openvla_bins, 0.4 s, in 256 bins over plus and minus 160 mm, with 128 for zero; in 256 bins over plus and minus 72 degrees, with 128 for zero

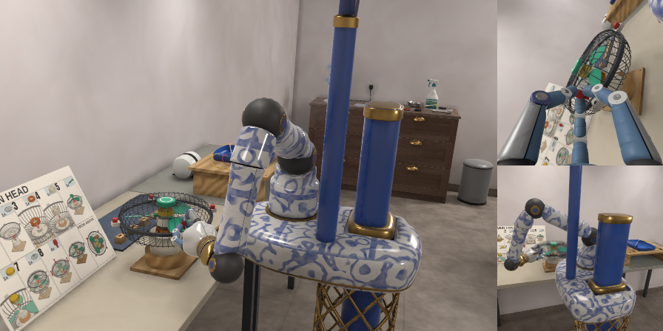R -162 151 1271, -46 -25 85, -3 96 27, 11, tips 0 -13 146, 12 6 146, -12 7 146. Base. Camera 682, 4 -96 -28

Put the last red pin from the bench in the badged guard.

128 130 129 128 128 128 0 128 128 128 128 128 128 128 128 128 128 128 128
